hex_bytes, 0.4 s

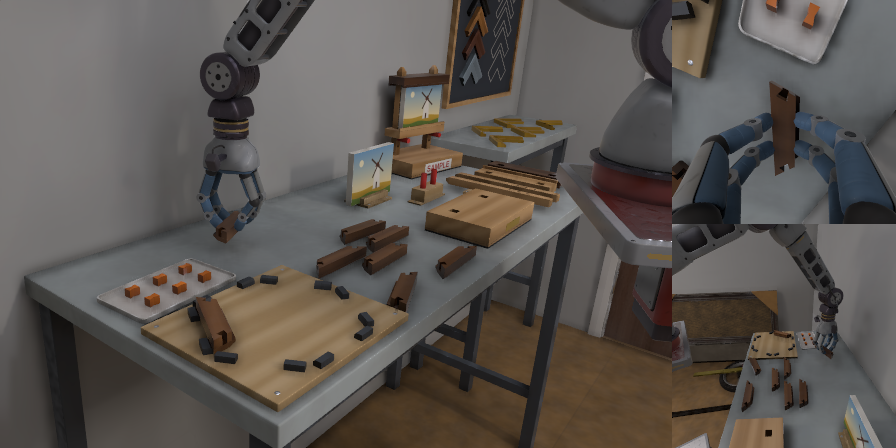R -168 372 1011, 0 100 0, -98 0 20, 21, tips 18 -18 146, 18 18 146, -18 18 146, -18 -18 146. Base. Camera 1252, 2 35 94, 100 -5 0

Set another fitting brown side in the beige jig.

9E561970E7EC7FA22DF40800800800800800800800800800800800800800800800
